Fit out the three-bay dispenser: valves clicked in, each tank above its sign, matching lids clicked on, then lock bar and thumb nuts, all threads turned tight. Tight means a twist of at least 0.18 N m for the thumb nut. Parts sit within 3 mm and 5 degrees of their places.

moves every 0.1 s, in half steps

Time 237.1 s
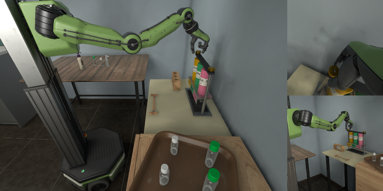C533 R575563457501598520600501491024t514520624i515575625m507544567r490541560e482540431

Rm500500506r500499506
Rt500501500m500500505
Rt500501501m500499504r500501503
Rm500500502
Rr500500501
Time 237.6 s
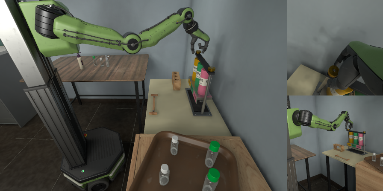C533 R575563457501598520600501491023t515521625i515574625m507544574r490541566e482540431

hold
hold
R501498503490486499500
R502498507481474500500
R502498507477468499500
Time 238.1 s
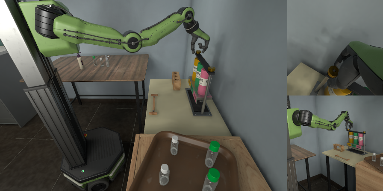C533 R575563457500599514600500500023t515521625i515574625m507544574r490540566e483537431

R499500504477468499500
R499500502478468497500
R499500504478468495500
R499498504479468493500
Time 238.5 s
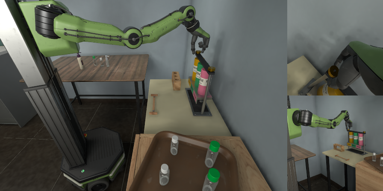C533 R575563457500600497597500523023t515521625i515574625m507544574r490540566e484534433

R497498503479470493500
R497500503480470492500
R497502503480470492500
R497502503480470490500
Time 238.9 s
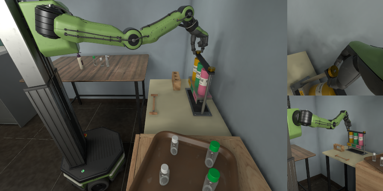C533 R575563457508598483590500544023t515521625i515574625m507544574r490540566e483536434

R496502505480470490500
R496502505481472488500
R497500503483474488500
R497502501488484492500
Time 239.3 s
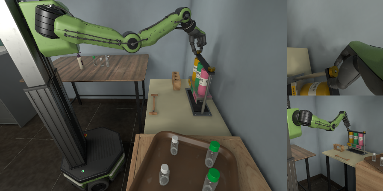C533 R575563458521594473579500562023t515521625i515574625m507544574r490540566e481540434

hold
hold
Rt500505500i500496500
R501500498500500500500t500506500
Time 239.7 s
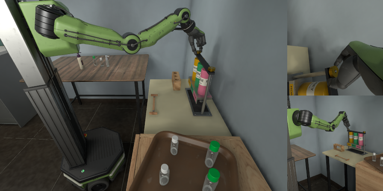C533 R575563458523593472577501564022t515522625i515573625m507544574r490540566e481541434

Rt500506500i500495500
Rt500505500i500495500
Rt500505500i500495500
R501500498502502501500t500502500i501500500
